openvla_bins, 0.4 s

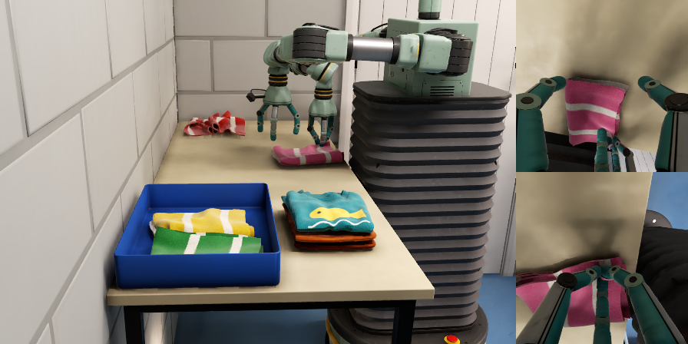R 215 -105 1800, -1 94 33, 88 16 -44, 1, tips 0 -9 148, 7 3 148, -8 6 148. L 60 -130 1697, -2 95 31, -76 -21 61, 116, tips 0 66 147, 57 -33 146, -57 -33 147. Base. Camera 506, 1 -95 -31

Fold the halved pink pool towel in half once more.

128 128 129 128 128 128 76 128 100 132 156 144 135 101 144 135 128 128 128 128 128 128 209 128 128 128 128 128 128 128 128 128 128 128 128
